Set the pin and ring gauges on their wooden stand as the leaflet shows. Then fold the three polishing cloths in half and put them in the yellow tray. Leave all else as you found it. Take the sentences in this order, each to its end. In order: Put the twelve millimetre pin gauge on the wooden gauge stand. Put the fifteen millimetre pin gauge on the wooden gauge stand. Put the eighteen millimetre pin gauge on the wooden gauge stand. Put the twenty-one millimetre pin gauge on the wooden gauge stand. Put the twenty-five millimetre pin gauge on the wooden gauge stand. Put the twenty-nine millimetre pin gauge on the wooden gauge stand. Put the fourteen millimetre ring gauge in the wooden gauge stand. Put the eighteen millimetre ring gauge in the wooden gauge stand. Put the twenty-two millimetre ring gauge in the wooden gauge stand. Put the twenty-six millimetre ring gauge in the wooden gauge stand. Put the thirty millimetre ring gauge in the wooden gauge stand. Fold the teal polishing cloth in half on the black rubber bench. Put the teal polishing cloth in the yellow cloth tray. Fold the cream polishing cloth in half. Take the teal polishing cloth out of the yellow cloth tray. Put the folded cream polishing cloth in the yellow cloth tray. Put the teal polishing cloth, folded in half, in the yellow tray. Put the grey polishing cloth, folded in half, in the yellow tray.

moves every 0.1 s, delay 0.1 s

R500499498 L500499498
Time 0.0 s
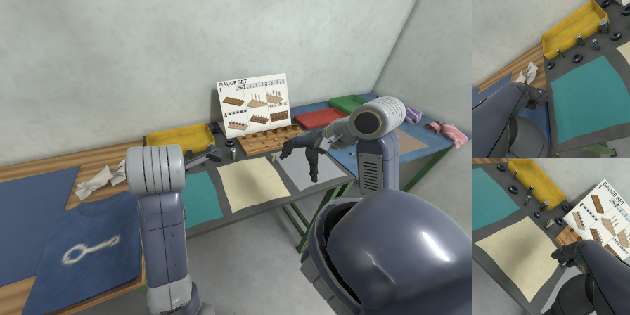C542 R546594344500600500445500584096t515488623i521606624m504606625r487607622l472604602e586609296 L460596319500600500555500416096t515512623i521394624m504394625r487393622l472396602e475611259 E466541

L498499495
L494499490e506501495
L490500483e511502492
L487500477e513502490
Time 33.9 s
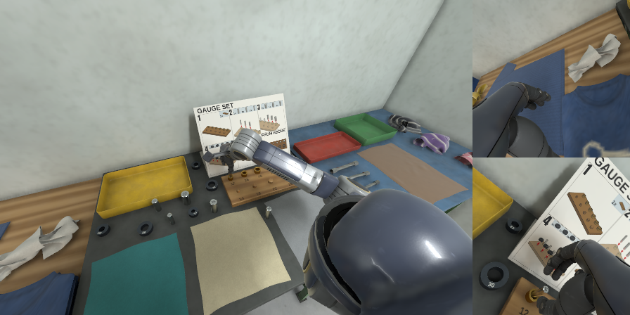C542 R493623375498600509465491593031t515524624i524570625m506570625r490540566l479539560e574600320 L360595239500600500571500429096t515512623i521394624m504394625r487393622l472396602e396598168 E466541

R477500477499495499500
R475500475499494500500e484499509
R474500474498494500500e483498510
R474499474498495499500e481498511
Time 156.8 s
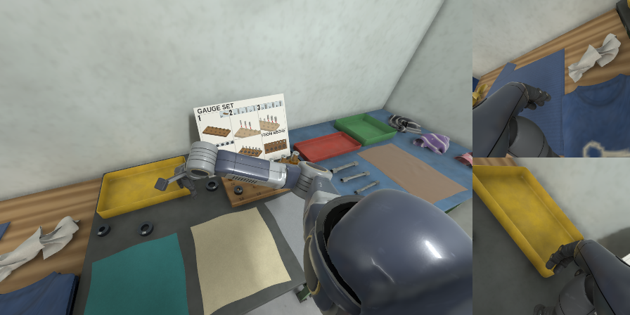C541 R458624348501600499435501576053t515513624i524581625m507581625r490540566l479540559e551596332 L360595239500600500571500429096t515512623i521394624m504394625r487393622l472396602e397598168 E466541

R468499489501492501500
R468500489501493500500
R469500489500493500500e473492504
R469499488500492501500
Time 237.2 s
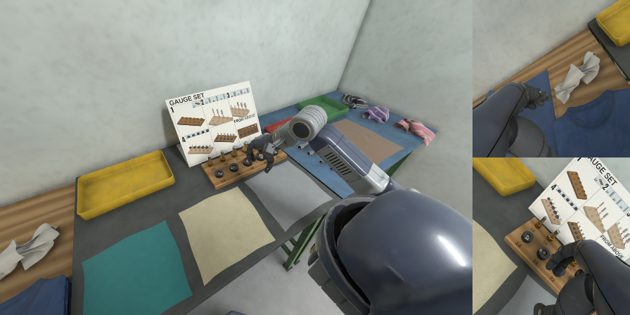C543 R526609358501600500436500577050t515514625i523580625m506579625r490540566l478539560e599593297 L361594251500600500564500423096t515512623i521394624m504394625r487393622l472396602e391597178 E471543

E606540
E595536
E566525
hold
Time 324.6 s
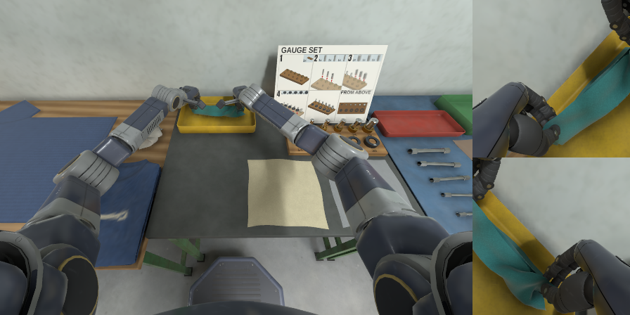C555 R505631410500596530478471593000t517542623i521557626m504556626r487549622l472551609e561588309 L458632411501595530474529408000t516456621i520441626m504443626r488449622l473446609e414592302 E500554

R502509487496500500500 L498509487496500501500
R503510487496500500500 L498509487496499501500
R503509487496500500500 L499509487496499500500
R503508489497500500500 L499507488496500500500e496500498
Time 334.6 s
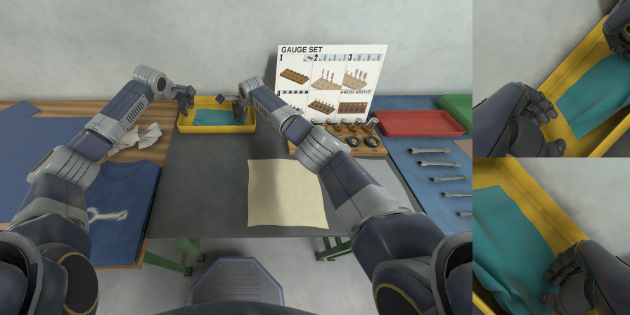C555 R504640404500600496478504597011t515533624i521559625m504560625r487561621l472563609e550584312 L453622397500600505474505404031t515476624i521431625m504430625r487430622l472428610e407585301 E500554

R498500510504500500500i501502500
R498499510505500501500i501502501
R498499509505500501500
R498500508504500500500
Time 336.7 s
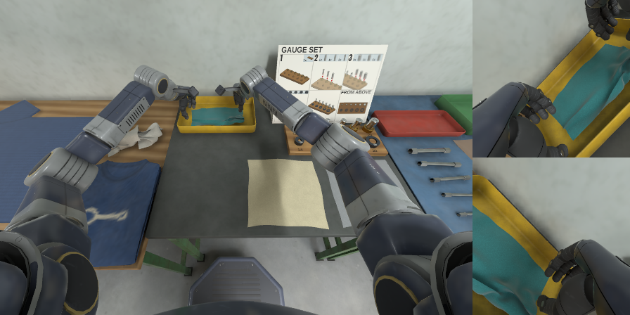C555 R506625405500599511479489597035t515522624i521572625m504571625r487571621l472574610e561583311 L456620392500600505476505403054t515487624i521418626m504418625r487419622l473417610e406586299 E500554

R518487467498503500500i500510500m500514500r500512500 L519489473499496500500l500498500
R518487466497503500500r500506499 L520489473499496500500l499498500
R517487466497503500500 L521490473500496500500r500499500l499498499
R518487466498502500500l500501500e524503490 L521492473500497500500
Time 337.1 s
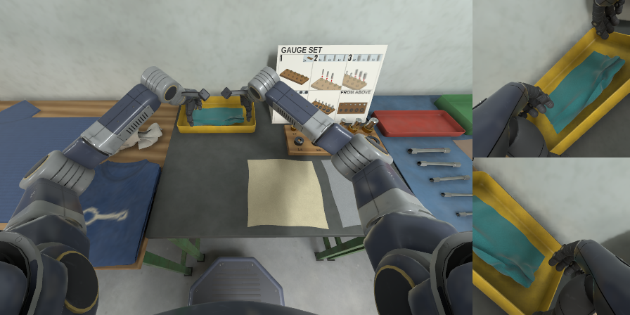C555 R513620391500600509484491598072t515503624i521590626m504590625r487590622l473589609e573587307 L464616381500600505482505402072t515497624i521410625m504410625r487409621l473409609e405587298 E500554

R518487466498502500500 L521494473499498500500
R519489466497503500500l500501500 L522497473e505500504
R520492467497503500500l500502499 L523500474e505501504
R521496468498502500500 L523503474499500500500e507503504
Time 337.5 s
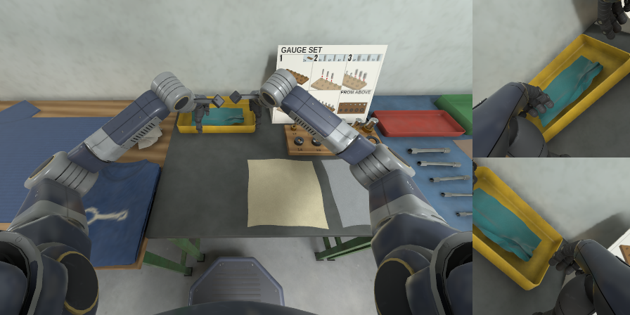C555 R520615376500600507488493599073t515503624i521590626m504590625r487591621l472591609e584589301 L473614369500600505485505401072t515497624i521410625m504410625r487409621l472408608e406588299 E500554

R523499469498501500500 L523505474
R525502469 L523505474499501500500
R525505469 L523505474
R525506470498501499500e520510474 L523505474499501500500
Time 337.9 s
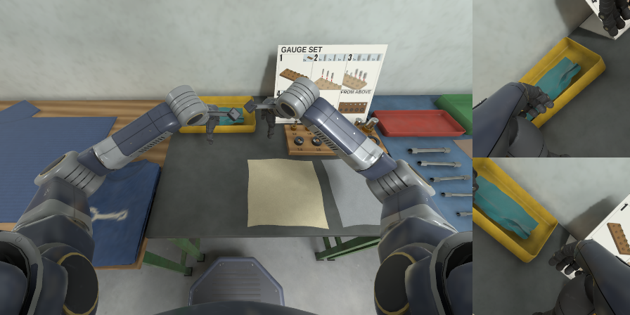C555 R530614362500600505490495599073t515503624i521590626m504590625r487591621l473589609e593594292 L483615358500600504485504401072t515497624i521410625m504410625r487409621l472408608e409590300 E500554

R526506470e519508473 L523505474498501500500
R525506470e518511470 L523505474
R525506470499500500500e516512468 L523505474
R525506470498501500500e514511466 L523504474
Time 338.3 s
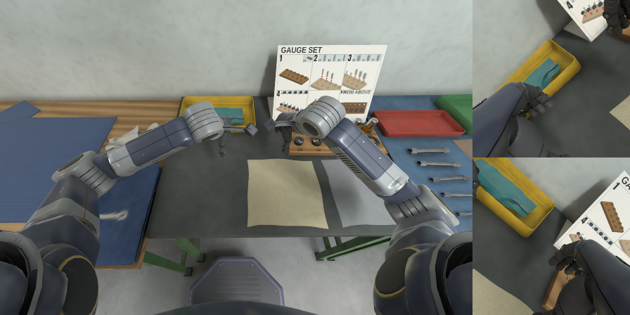C555 R541617349500600504491496600073t515503624i521590626m504590625r487591621l473589609e601600279 L493618347500600502484502401072t515497624i521410625m504410625r487409621l472408608e415592302 E500554

R525505470 L523505475499501500500
R525505470 L523505474
R525506470498500500500 L523505474499501500500e521501507
R524507471 L522507475
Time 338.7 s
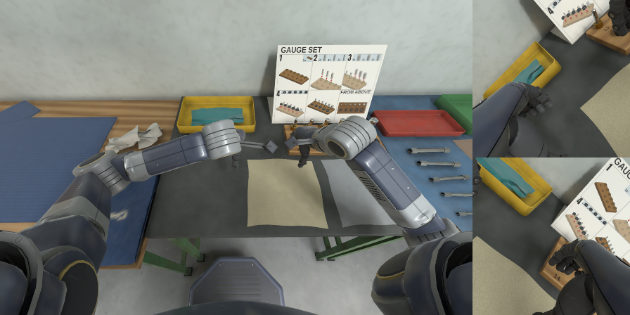C555 R552620336500600502492498600073t515503624i521590626m504590625r487591621l473589609e606605262 L503620336500600502483502401072t515497624i521410625m504410625r487409621l472408608e423594305 E500554

R524508472 L520510477499500500500
R521513474499501500500e498508456 L517515479499500500500
R518519477 L514519482
R513524482 L511523485
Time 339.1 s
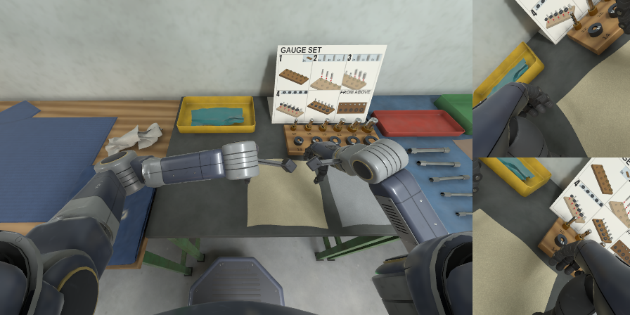C554 R562624324499600501493499600073t515503624i521590626m504590625r487591621l473589609e606609242 L511625326500600500483500401072t515497624i521410625m504410625r487409621l472408608e432596307 E500554

R509525486 L509524488e506509495
R507522489 L506520491e504506496
R505517492e501494482 L504514493
R502509495e506492492 L502508496
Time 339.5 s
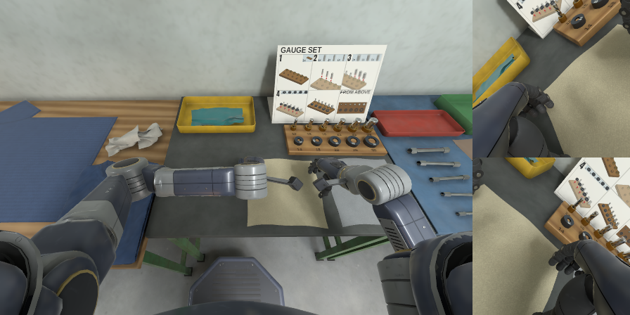C554 R567635318499600500493500600073t515503624i521590626m504590625r487591621l473589609e600612226 L516635320500600500483500402072t515497624i521410625m504410625r487409621l472408608e435600305 E500554

hold
hold
hold
hold
hold
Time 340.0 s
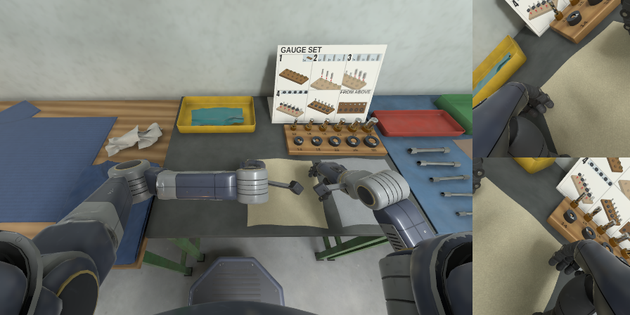C554 R567637316500600500493500600073t515503624i521590626m504590625r487591621l473589609e602610223 L517637320500600500483500402072t515497624i521410625m504410625r487409621l472408608e435601304 E500554

R499499500 L498500499
hold
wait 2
R499501499e503497501 L499501499
R499503499e506494500 L499502499
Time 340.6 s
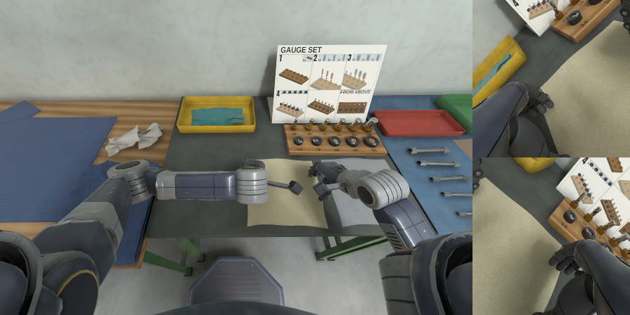C554 R567637317500600500493500600073t515503624i521590626m504590625r487591621l473589609e602610223 L516637320500600500483500402072t515497624i521410625m504410625r487409621l472408608e435601304 E500554

R499504499e507493499 L499504499
R499505499e506493499 L499505499
R499506499e506493498 L499506499
R499506499501500500500e506493498 L499507499501500500500
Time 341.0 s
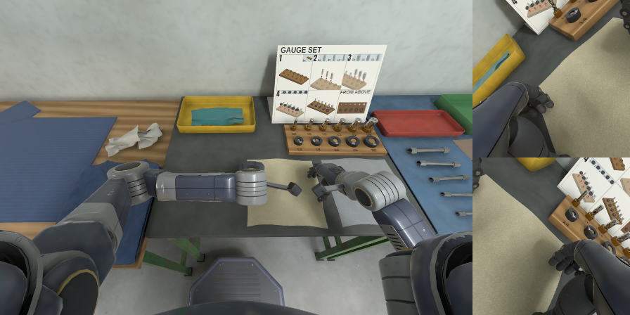C554 R567639317500600500493500600073t515503624i521590626m504590625r487591621l473589609e604608223 L516639320500600500483500402072t515497624i521410625m504410625r487409621l472408608e435602303 E500554

R499506499e506494498 L499507499
R499506499e506494499 L499505499
R500505499e506493500 L499504499
R499503499e506493501 L499504499
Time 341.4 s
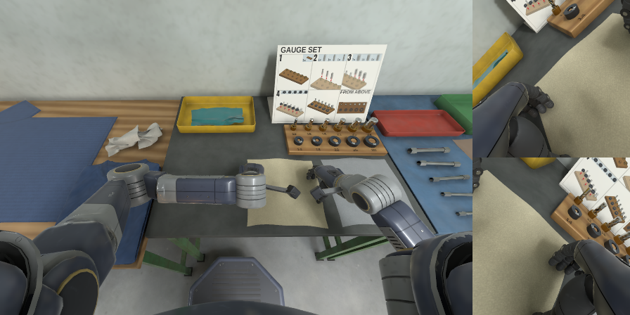C554 R567642317500600501493499600073t515503624i521590626m504590625r487591621l473589609e607604222 L516642320500600501483501402072t515497624i521410625m504410625r487409621l472408608e434603303 E500554

Re504496501
hold
hold
Rt501506500i500496500m500495500r500494500l499497500 Lt500493500i500506500m500505500r500505500l500510502
Rl499497500
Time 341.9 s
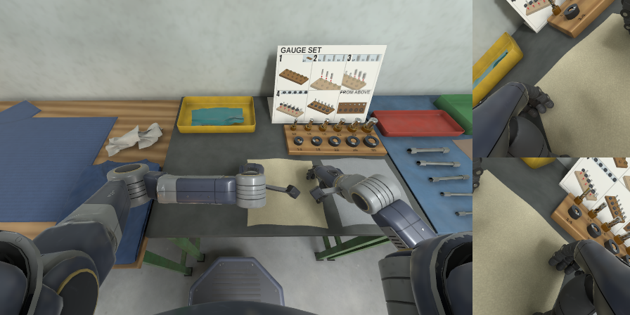C554 R567642317500600501493499600073t514503624i521590626m504591625r487591621l473589609e609602223 L516642320500600501483501402073t515497624i521410625m504410625r487409621l472408608e434603303 E500554

Ri500496500r500494500l499498500 Li500505500r500505500
Rt500507500i500496500r500495500l499502499 Lt500498500i500505500r500505500l500504500
Rt500502500i500496500m500495500r500495500l499503498 Li500505500r500505500l500504500
Ri500496499m500499500r500495500l499506498 Li500505500m500500501r500505500
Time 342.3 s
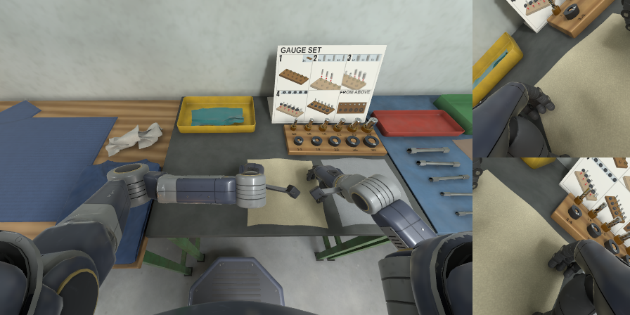C554 R567642317500600501493499600070t515503624i521585626m504590625r487584621l473582611e609602224 L516642320500600501483501402069t515497624i521415625m504410625r487415621l472418610e434603303 E500554

Ri500496500r500495500l499508498 Li500505500r500505500l500504500
Ri500495500r500495500 Li500505500r500505500l501504500
Ri500495500r500495500 Li500505500r500505500
Ri500495500r500495500 Li500505500r500505500l500504500
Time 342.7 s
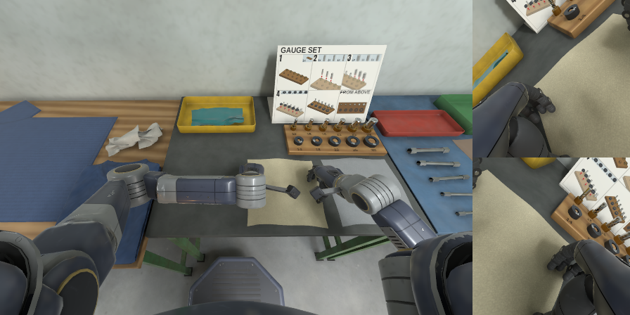C554 R567642317500600501493499600067t514503624i521580625m504590625r487577621l472588610e609602223 L516642320500600502483502402067t515497624i521419625m504410625r487422621l472423610e434603303 E500554

Ri500495500r500495500 Li500505500r500505500
Ri500495500r500495500 L499504499i500505500r500505500l500504500
Rr500495500 Lr500505500l500504500
Ri500495500r500495500 Li500505500r500505500l500504500
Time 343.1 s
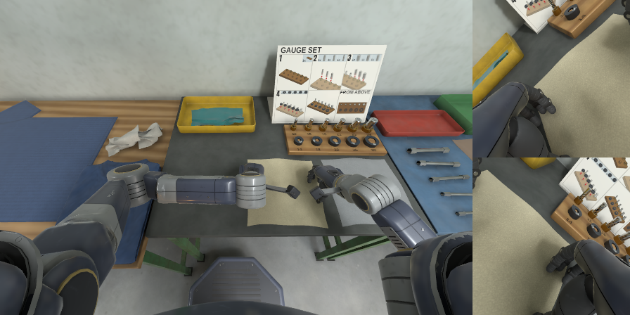C554 R567642317500600501493499600066t514503624i521577625m504590625r487571621l472590609e609602223 L516642320500600502483502402066t515497624i521421625m504411625r487428621l472427610e434603303 E500554

Ri500495500r500495500 Lr500505500l500505500
Ri500494500r500495500 Li500506500r500505500l500505500
Rr500495500 Lr500505500l500506500
Rt501504500i500498499r500498500 Lt500491501i500504500m500502500r500488500l500487500
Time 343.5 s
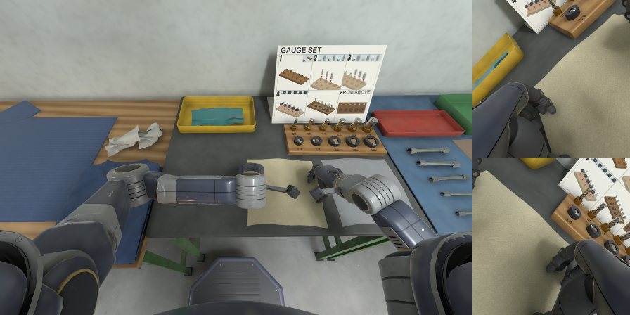C554 R567642317500600502493498600065t514503624i521576626m504589625r487565621l472590609e609602223 L516642320500600502483502402065t515497624i521422626m504411625r487434621l472433610e434603303 E500554

Rt501515500i500492498m500497500r500513500 Lt501479499i500509498m500505499r500487500
Rt502526499i500487498m500494500 Lt502468497i500515497m500508499l501488499
Rt502534496i500485497m500491499r500510500l500499500 Lt502466495i499517496m500508499r500498500l501498499
R500503501t502532495i500488497m501490499r500501500 Lt503467494i499513497m500509499r500504500l500504500
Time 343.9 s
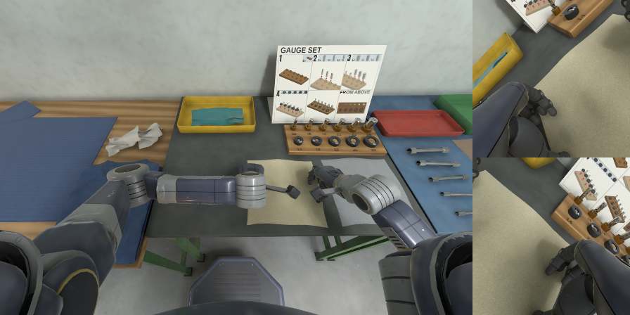C554 R567642317500600501493499600055t514508624i521568624m504588625r487573622l472590609e609602224 L516642320500600501482501402052t515490624i521430624m504416625r487424622l472421610e434603303 E500554

Rt502526494i500488497m501489499r500493500l500499500 L500504503501500500500t502476494i500511498m500511499r500509500l500509500
Rt501514496i500490498m500489499r500490500l500498500 Li500509499m500510500r500510500l500510500
Rt501508498i499491499m500489500r500490500 Lt500493498i500508499m500509500r500509500l500509500
Rt501508497i499491498m500490499r500493500l500498500 Lt500492498i500508499m500509500r500506500l500506500
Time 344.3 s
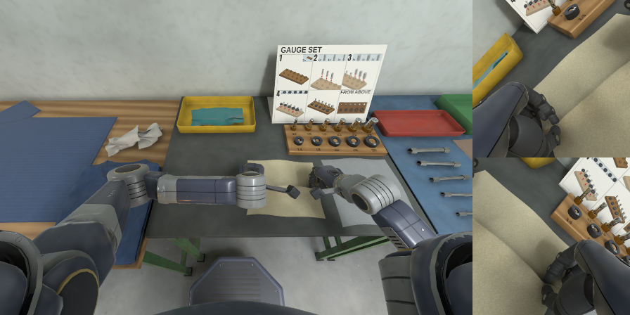C555 R567642317500600501493499600011t516540619i521554622m505577624r487569622l472588609e609602222 L516642320500600502483502402009t517458619i521444622m504425623r487431622l472430609e434603302 E500554

Rt501509497i499490498m500492500r500494500l500498500 Lt500491497i500509498m500509499r500505500l500505500
Rt502510496i500488496m500494499r500495500 Lt501490496i499511497m501508499r500505500l500504500
Rt502511496i500487496r500495500l500498500 Lt501489496i499512496m501508499r500505500l500505500
Rt502513495i499487495m500495499r500496500 Li499512496m501508499
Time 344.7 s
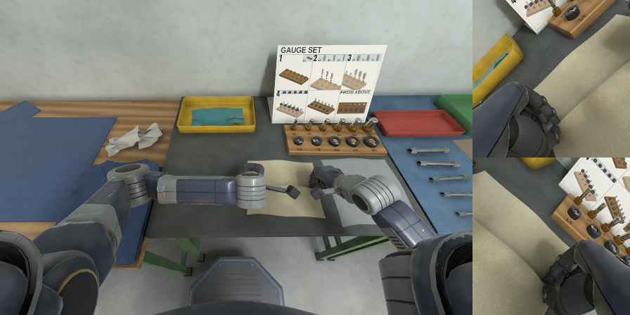C554 R567642317500600502493498600005t516540620i520553624m504567624r487560622l472585609e609602223 L517642320500600502483502402005t517458620i521445624m504431624r487439622l472437609e434603303 E500554

Ri499486495m500496500r500497500 Lt501487495i499513496m500508498r500503500l500503500
Rt502514495i499485495m500496500r500497500l500498500 Lt501486494i499514495m500509498r500503500l500503500
Lt501485494r500503500
Rt502515494i497485494m500496499r500497500 Li499515494r500503500l500503500
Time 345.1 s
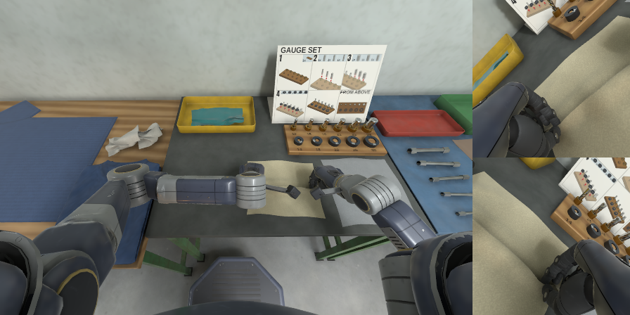C554 R567642317500600502493498600002t516541620i523552625m504563623r487556622l472583609e609602223 L517642320501600502483502402003t516458621i520446625m504434625r487443622l472441609e434603303 E500554

Rt502516494i496485494m500495499r500497500l500499500 Lt502484493m500507498
Rl500499500 Li499516494m500507498r500502500l501502500
Rr500498500 Lt503483493i500517494
Rt504513495i493488495m500496500r500498500l500498500 Li500517493m501507498l500501500
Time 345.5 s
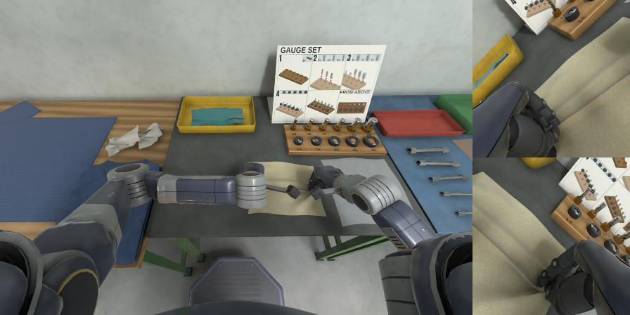C554 R567642317499600501493499600000t513545619i526547624m504559623r487552622l472581609e609602223 L517642321501600502482502402001t515458621i520446625m504438624r487446622l472444609e434603303 E500554

Ri493487494r500498500 Li499517493r500501500l500502500
Rt505514494m500495499r500497500 Lt503482492i499518493m500507498r500502500
R500501499t505515494i494485493r500497500l501498500e503497501 L498503497
R501499499500500499500i496483492m500494498e506493503 L498501498t504481492r500502500l500501500
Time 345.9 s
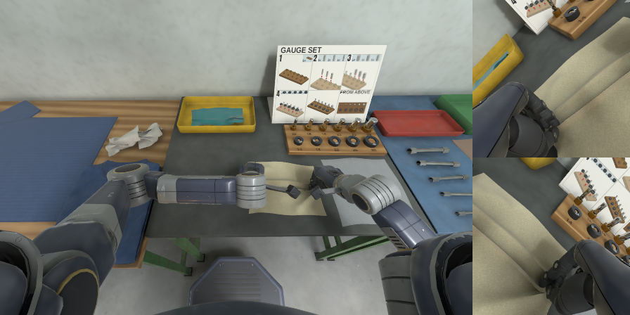C554 R567642317499600501493499600000t511546620i522548625m504559624r487550622l472580609e609602223 L517642321501600502482502402000t513458621i517446626m504440624r487448622l472446609e434603303 E500554

R501496499i497483492e508490504 L497498498i503519492m501506498l500502500
R501493499t507516493r500499500l500499500e508489504 L497495498i503520492r500501500
R500491499e506492504 L498492499t504480491m501506498r500501500
R500491499l500499500 L498491499t504480491r500501500
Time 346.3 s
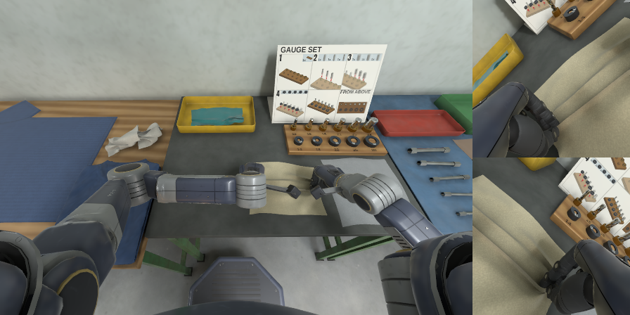C555 R567640317499600501493499600000t511546620i522548625m504559624r487548622l473578609e612598224 L516641320500600501482501402000t514457621i517445626m504442624r487450622l472448609e434603303 E500554

R501493499m501493497l500499500 L498493499i501521491m500506498r500501500l500501500
R501495499 L498495499t504479491r500501500
R500497499l500499500 Lr500501500
Rl500499500 Lm500503499r500502500l500501500
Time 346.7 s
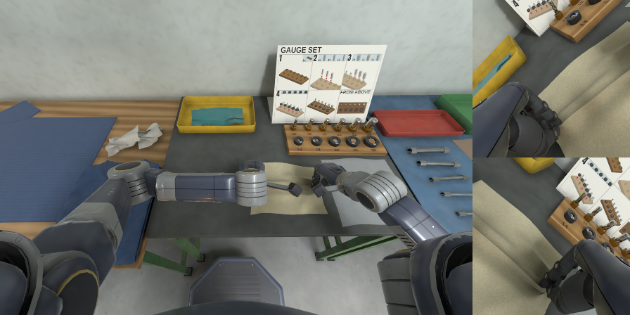C554 R567638317500600501493499600000t511546620i522548625m504559625r487547622l473577609e613597225 L516638320500600501483501402000t515454621i523448626m504446623r487451622l472449609e435602304 E500554

R500499499
Rl500499500 Li497510495l500501500
Rl500499500 Li497510495
hold
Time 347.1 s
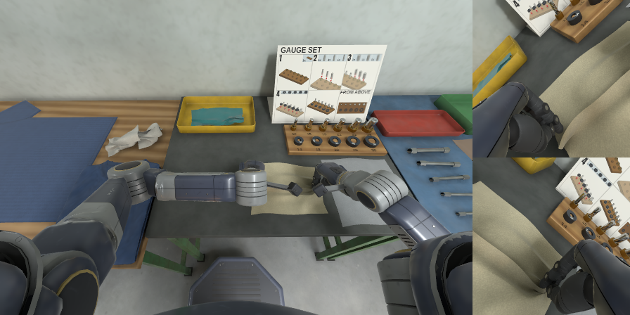C554 R567637317500600501493499600000t511547620i522548625m504559625r487547622l473576609e613597225 L516638320500600501483501402000t513447618i522456623m503445624r487453622l472450609e435602304 E500554

Rl500499500
Rl500499500 L500499499t505490495r500499500
L501499499500502500500t504502500i499500499m500497500r499491501l498493501
Rl500499500 L502498499499503500500t503524505i501480503m500486501r499477501l498480502
Rl500498500 L504498498499504500500t502535506i502470504m500481502r500471500l500472500
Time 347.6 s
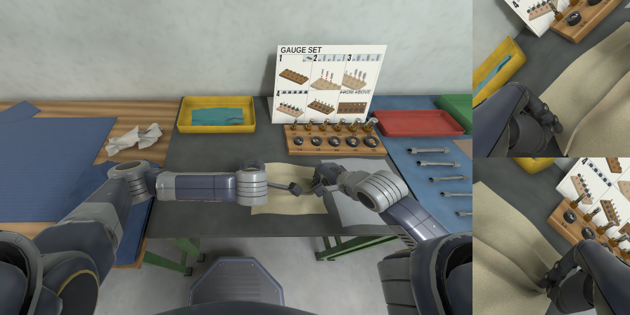C554 R567637317500600501493499600000t511547620i522548625m504559625r487547622l472574609e613597225 L517637320500600501481501402000t512448618i521456623m503444624r487450622l472449610e435602304 E500554

L505498497499505500500t501537505i503469504m501484501
L504498497499504500500t501522501i500479500m501488500r501488499l502490499
Rl500498500 L503498498499503500500t500509500i499491499l501494499
Ll501496499
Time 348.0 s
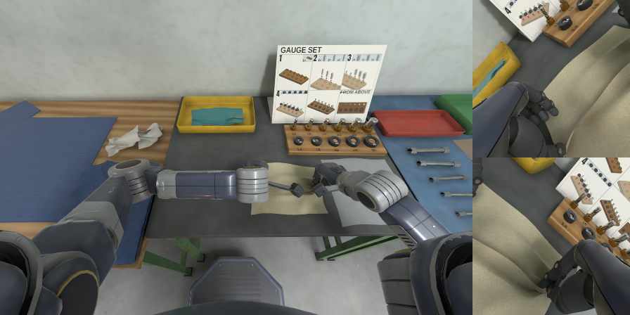C554 R567637317500600501493499600000t511547620i522548625m504559625r487547622l472573609e613597225 L519637319500600499475499403044t513483624i523425627m504424625r487422622l472422610e436601304 E500554

Lt501501501i499499500
Rl500498500 L499502499i499500499
L499504499
L499506499
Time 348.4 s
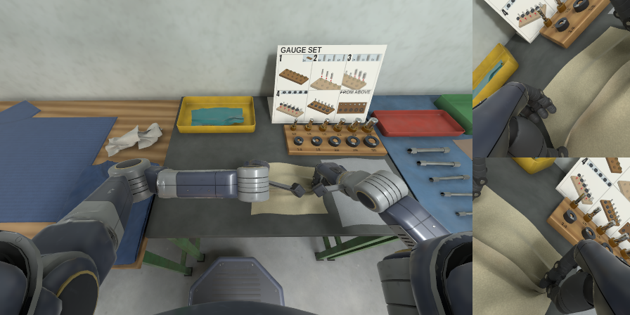C554 R567637317500600501493499600000t511547620i522548625m504559625r487547622l472571609e613597225 L519637319500600499474499403051t514486624i521421626m504420625r487420622l472418609e436601304 E500554

Rl500498500 L499508499
L499509499
L499508499
Rl501498500 L499506499
